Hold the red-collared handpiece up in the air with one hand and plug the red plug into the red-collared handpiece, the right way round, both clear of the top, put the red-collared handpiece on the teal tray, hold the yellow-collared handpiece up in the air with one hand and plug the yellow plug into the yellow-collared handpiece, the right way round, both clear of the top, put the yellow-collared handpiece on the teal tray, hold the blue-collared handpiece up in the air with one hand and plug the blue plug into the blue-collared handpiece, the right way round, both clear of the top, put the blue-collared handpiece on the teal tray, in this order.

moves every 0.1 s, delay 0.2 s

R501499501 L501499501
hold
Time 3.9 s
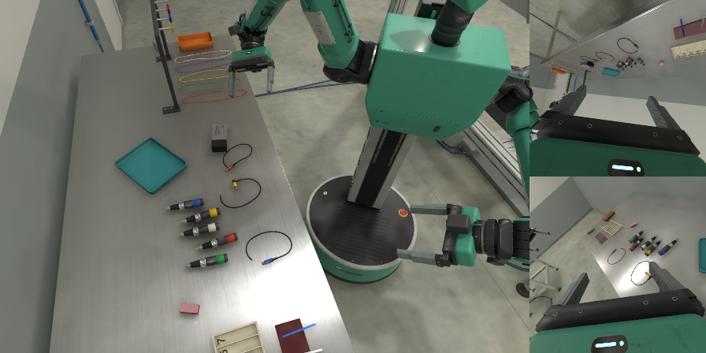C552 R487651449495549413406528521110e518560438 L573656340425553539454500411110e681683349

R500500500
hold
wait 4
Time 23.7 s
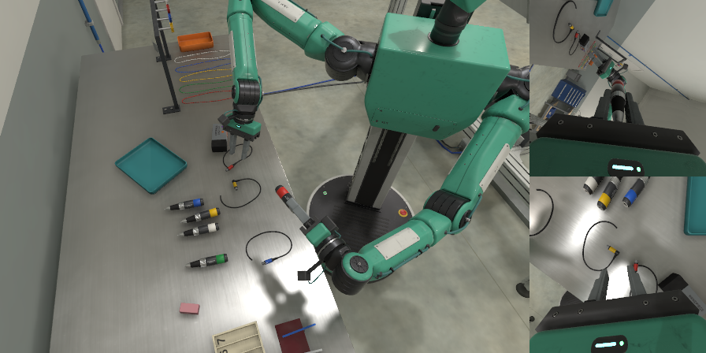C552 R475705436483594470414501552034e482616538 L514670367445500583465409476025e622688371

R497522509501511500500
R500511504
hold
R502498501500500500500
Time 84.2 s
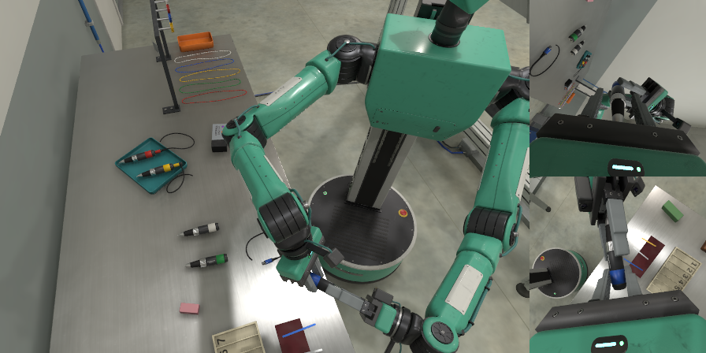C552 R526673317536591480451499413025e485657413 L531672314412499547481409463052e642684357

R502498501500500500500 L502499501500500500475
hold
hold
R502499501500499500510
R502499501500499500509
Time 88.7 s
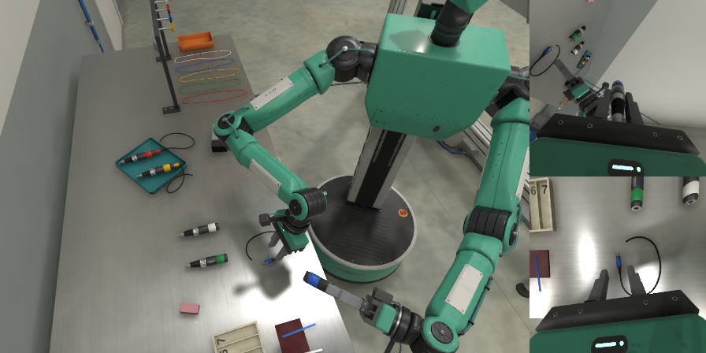C552 R505716354466593485460500592034e474679440 L531672315412499547480409462025e642684357

hold
R499505500500500500487
R495515499
R493521498
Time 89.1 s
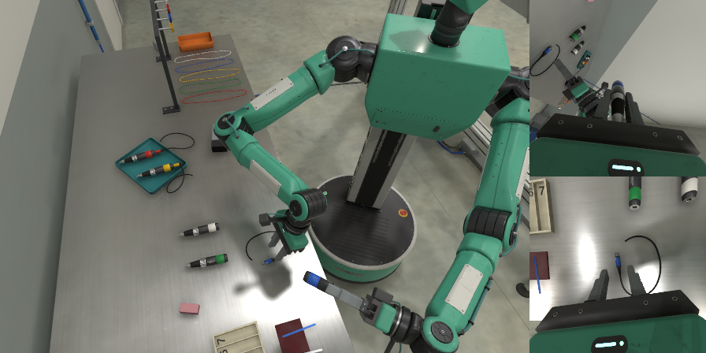C552 R505717354465593486462500593034e474679440 L531672315412499547480409462025e642684357

R492522498500501500500
R493519498
R496513499
R499507499
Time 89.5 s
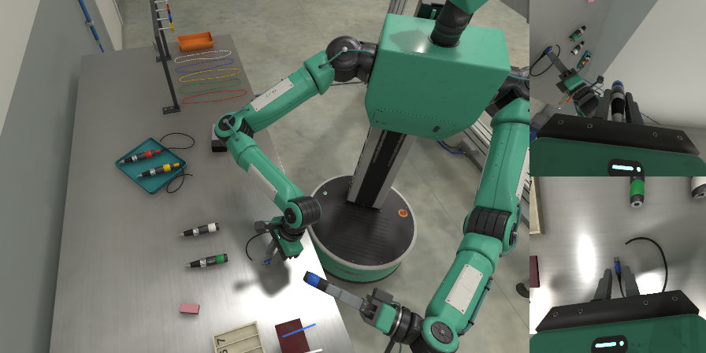C552 R503724353465593486462500593021e475681442 L531672315412499547480409462025e642684357

hold
hold
hold
hold
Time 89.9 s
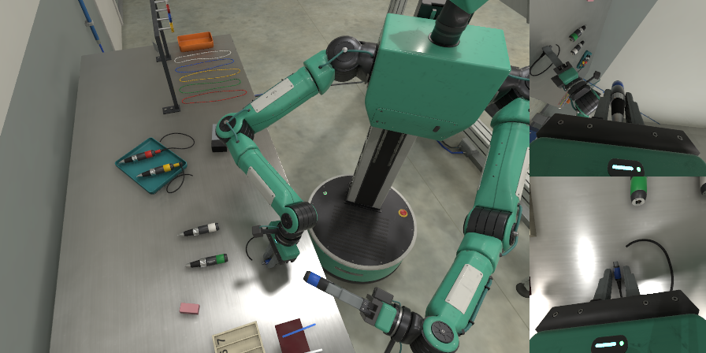C552 R501729353465593486463500593021e475682442 L531672315412499547480409463025e642684357

R501501500499500500479
hold
hold
R501501500
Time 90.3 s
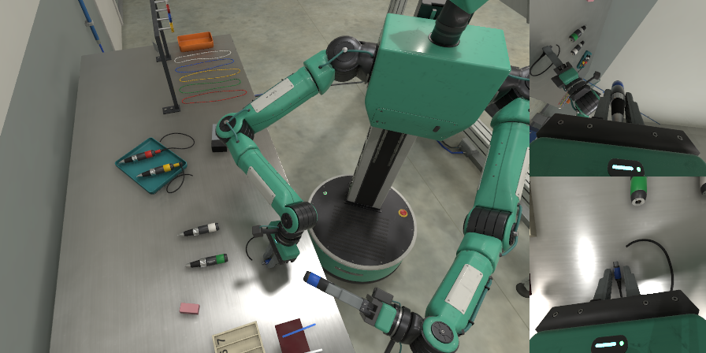C552 R501729353465593486463500593013e475682442 L531672315412499547480409463025e642684357

R501492500
R501476500
R501458500
R502447502e496478490
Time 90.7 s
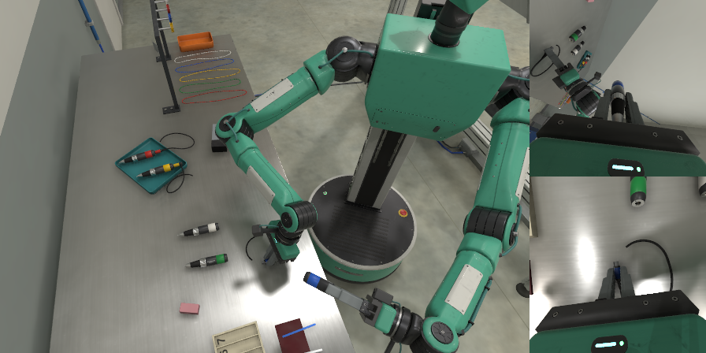C552 R501727352465593486463500593011e475682442 L531673314412499547480409462025e642684357

R502449501500497500500e492468491
R502459500501492500500e492471495
R502470500501487500500
R502479499500483500500
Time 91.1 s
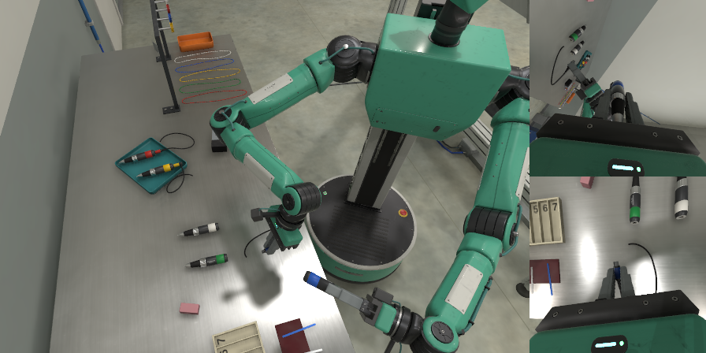C552 R501708352465593485461501592011e472672440 L531672315412499547480409463025e642684357

R502483499500481500500
R502485499500481501500
R502485499499481500500
R502484498499480500500
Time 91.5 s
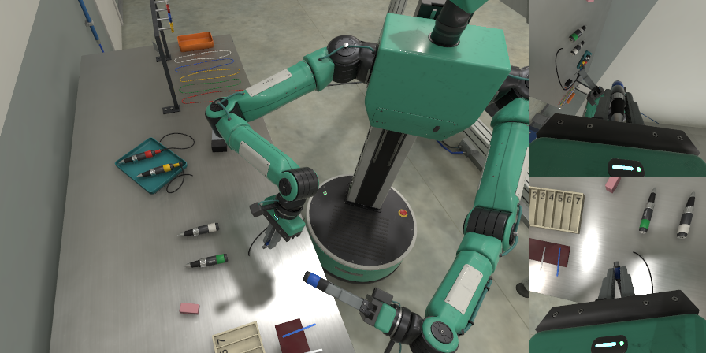C552 R501698352470593478441500580011e469666442 L531672315412499547480409462025e642684357

R502485498500480500500
R502485498500481500500
R502485497500481500500
R501485497500481500500
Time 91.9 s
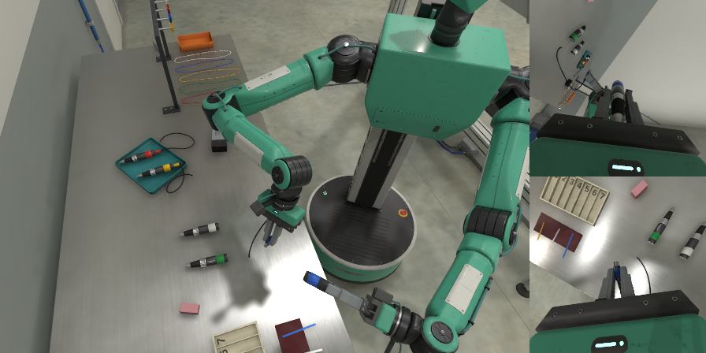C552 R501692351479593469417500556011e467663446 L531672315412499547480409462025e642684357

R501485496500481500500
R501486496500481500500
R500486495500480501500
R500486495500480501500
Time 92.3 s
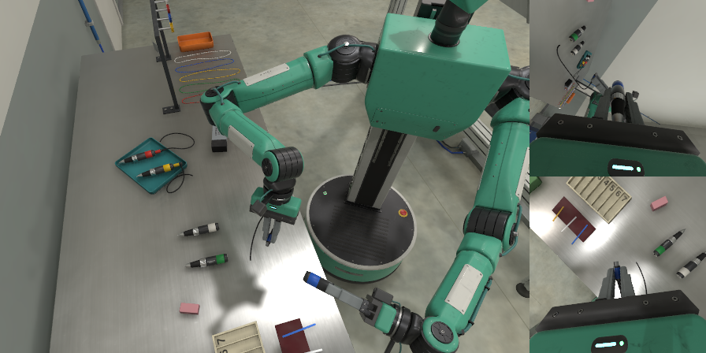C552 R501686349488593465406500534011e465660448 L531672315412499547480409462025e642684357

R499487494499481500500
R499488493499481500500
R498489493500481500500
R499490492500481500500
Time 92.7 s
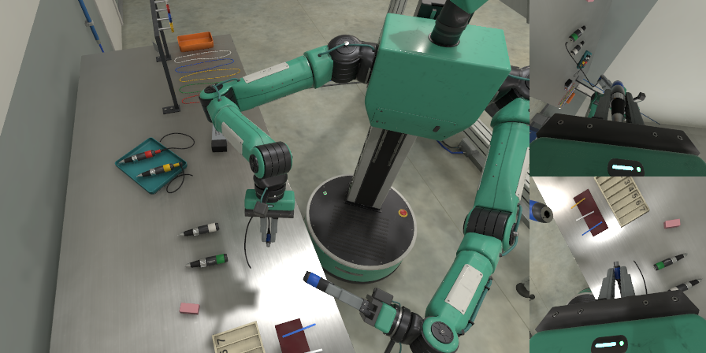C552 R500680346500593462400500501011e465658449 L531672315412499547480409462025e642684357

R498491491500481500500
R497492490500481501500
R497492490500480501500
R498492491500480500500
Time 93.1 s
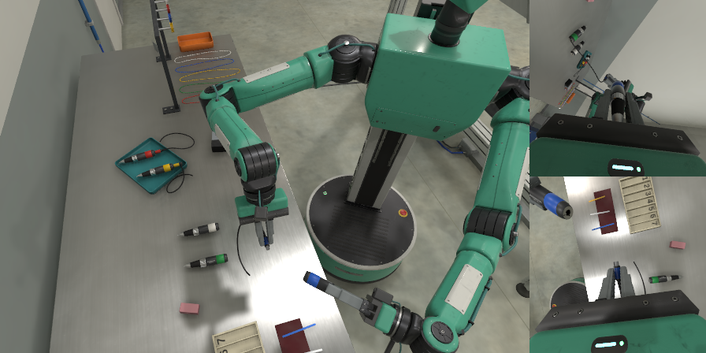C552 R499677342511593464404500472011e465657446 L531672315412499547480409462025e642684357

R498493491500481500500
R499493490500481501500
R501493489500481501500
R504494489500481500500
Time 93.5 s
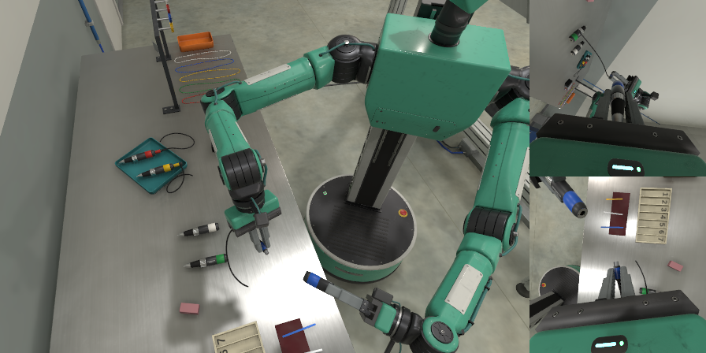C552 R497674337521593469416500445011e467656441 L531672315412499547480409462025e642684357

R506495490500481500500
R509496491500481501500
R512497492500482501500
R514497494500485500500
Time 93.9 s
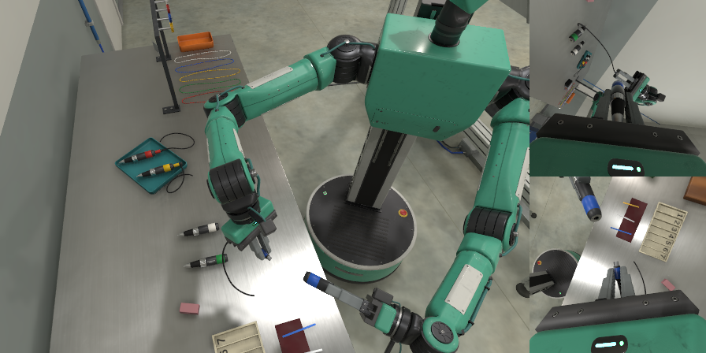C552 R498672333528593475433500426011e470654434 L531672315412499547480409462025e642684357

R512498496499490500500
hold
R502499501500499500500
hold
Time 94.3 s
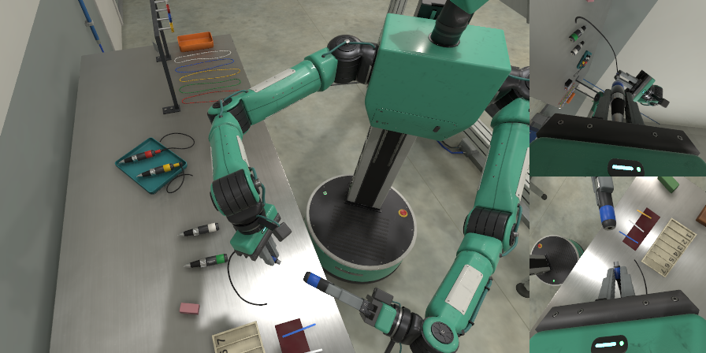C552 R503672330533593482452500412011e474654427 L531672315412499547480409462025e642684357

hold
hold
hold
hold
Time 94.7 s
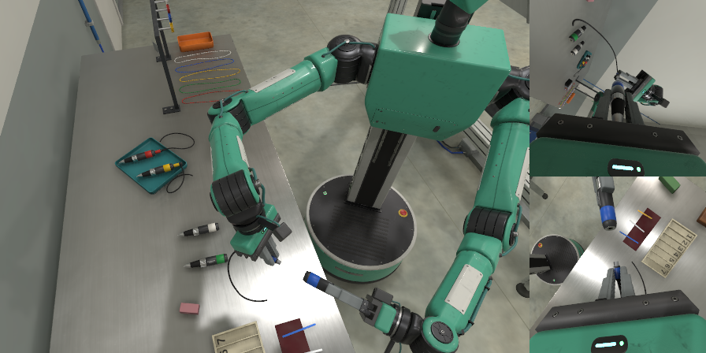C552 R503672330533593482452500412011e474654427 L531672315412499547480409462025e642684357

hold
hold
hold
hold
